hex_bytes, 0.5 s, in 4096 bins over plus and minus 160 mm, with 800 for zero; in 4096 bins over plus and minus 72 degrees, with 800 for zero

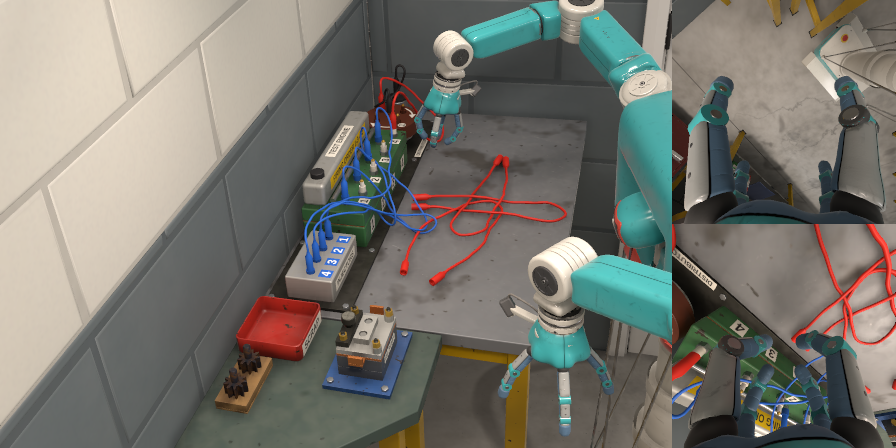R 148 940 1750, -19 98 4, -28 -2 -96, 39, tips 0 -26 123, 26 0 123, 0 27 123, -26 0 123. L 235 897 889, 1 100 0, 4 -1 100, 126, tips 0 73 123, 73 0 123, 0 -73 123, -73 0 123. Base. Camera 1881, -5 55 83, 100 9 0

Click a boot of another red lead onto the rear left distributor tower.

831A12B1A7E27E3B17B09800800800800800800800800800800800800800800800800800800000800800800800800800800800800800800800800800800
